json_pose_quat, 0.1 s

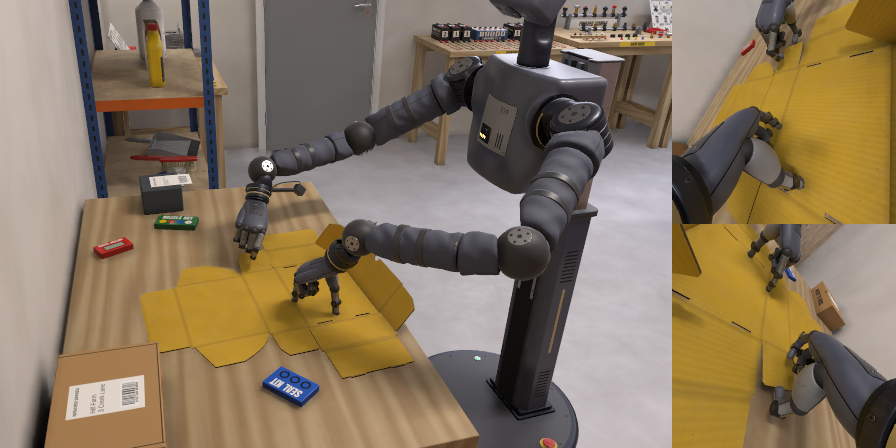R 674 -125 16, 23 10 -97, 24 96 15, 30, tips 16 15 108, 16 77 108, 7 43 75, -10 40 66, -22 39 59. L 583 111 15, 0 1 -100, -71 70 1, 58, tips 15 2 125, 14 -98 125, 6 -44 63, -10 -42 56, -22 -42 51. Base. Camera 927 1199 778, -30 -84 -45, -95 32 4
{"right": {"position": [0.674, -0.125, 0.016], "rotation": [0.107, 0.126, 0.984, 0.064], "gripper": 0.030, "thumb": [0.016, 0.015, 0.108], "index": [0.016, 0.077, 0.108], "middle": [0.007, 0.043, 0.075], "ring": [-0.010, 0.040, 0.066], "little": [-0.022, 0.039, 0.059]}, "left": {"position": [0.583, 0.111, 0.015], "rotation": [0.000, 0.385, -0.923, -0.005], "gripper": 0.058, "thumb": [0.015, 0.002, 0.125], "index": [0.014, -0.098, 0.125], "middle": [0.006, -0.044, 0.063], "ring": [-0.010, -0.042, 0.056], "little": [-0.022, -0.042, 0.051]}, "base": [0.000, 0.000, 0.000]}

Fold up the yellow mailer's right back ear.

{"right": {"position": [0.675, -0.116, 0.024], "rotation": [0.105, 0.127, 0.984, 0.065], "gripper": 0.026, "thumb": [0.018, 0.019, 0.105], "ring": [-0.010, 0.040, 0.067], "little": [-0.021, 0.039, 0.059]}, "left": {"position": [0.579, 0.116, -0.002], "rotation": [0.008, 0.385, -0.923, -0.017], "gripper": 0.043, "thumb": [0.015, -0.004, 0.126], "index": [0.015, -0.088, 0.127], "middle": [0.006, -0.045, 0.063], "ring": [-0.011, -0.042, 0.056], "little": [-0.021, -0.042, 0.051]}}
